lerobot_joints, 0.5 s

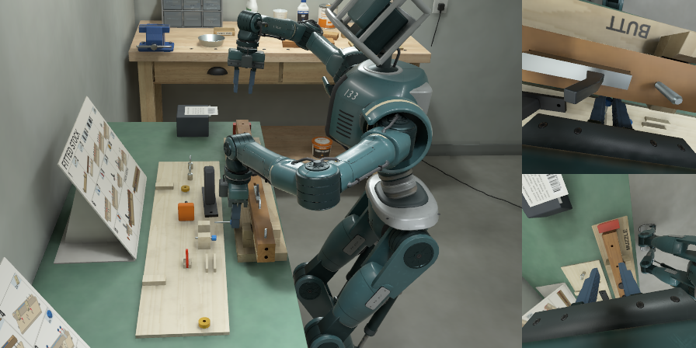R joints 115 75 -92 118 -73 99 -44, 372 -312 1082, 9 9 -99, -100 1 -8, 35. L joints 91 49 -98 114 -95 82 66, 418 186 909, 4 0 -100, 0 100 0, 13. Torso joints 380. Base. Camera 490 1491 1733, -9 -88 -47, -100 8 3
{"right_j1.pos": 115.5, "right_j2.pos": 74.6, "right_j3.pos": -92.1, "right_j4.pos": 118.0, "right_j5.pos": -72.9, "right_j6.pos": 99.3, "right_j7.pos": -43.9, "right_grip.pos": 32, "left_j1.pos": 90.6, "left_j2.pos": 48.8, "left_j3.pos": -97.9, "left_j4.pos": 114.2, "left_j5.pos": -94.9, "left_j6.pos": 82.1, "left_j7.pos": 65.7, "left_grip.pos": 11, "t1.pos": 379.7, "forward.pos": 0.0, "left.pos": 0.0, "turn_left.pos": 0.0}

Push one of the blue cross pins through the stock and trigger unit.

{"right_j1.pos": 115.5, "right_j2.pos": 74.6, "right_j3.pos": -92.1, "right_j4.pos": 118.0, "right_j5.pos": -72.8, "right_j6.pos": 99.4, "right_j7.pos": -43.9, "right_grip.pos": 32, "left_j1.pos": 99.0, "left_j2.pos": 49.2, "left_j3.pos": -94.2, "left_j4.pos": 115.9, "left_j5.pos": -85.6, "left_j6.pos": 88.9, "left_j7.pos": 66.4, "left_grip.pos": 0, "t1.pos": 379.3, "forward.pos": 0.0, "left.pos": 0.0, "turn_left.pos": 0.0}
